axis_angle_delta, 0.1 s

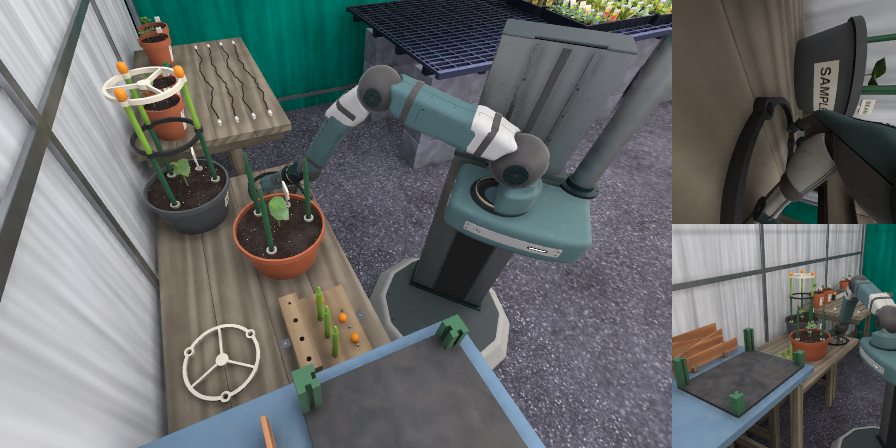R 34 -702 9, -50 -47 -73, 65 -76 5, 87, tips 17 -28 116, 21 115 120, 5 33 83. Base. Camera 757 -117 813, -61 -28 -74, -42 91 1

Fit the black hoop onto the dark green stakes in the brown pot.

position: 0.1 -0.1 -0.2; rotation: -0.67 -0.66 -0.33 0.3; gripper: 8.5; thumb: 0.3 -0.1 0.0; index: -0.1 0.2 -0.2; middle: 0.0 0.0 0.0
base: 0.0 0.0 0.0
